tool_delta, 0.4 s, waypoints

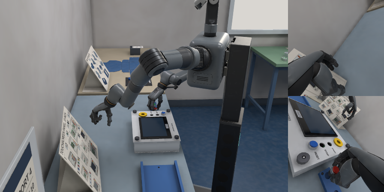R 78 860 1727, 0 100 1, -83 0 -56, 20, tips 17 30 123, 25 67 125, 6 65 123, -14 43 56. L -216 776 1397, 1 100 -1, 94 -1 -35, 57, tips 16 -10 124, 27 -83 125, 6 -83 125, -13 -40 66. Base. Camera 928, 0 41 91, 100 -1 0

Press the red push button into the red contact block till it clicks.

R500500480500500500485t502516495i499489497m500494498r500500500 L499500500500500500501t500500500i500499500m500500500r500500500 B500500500
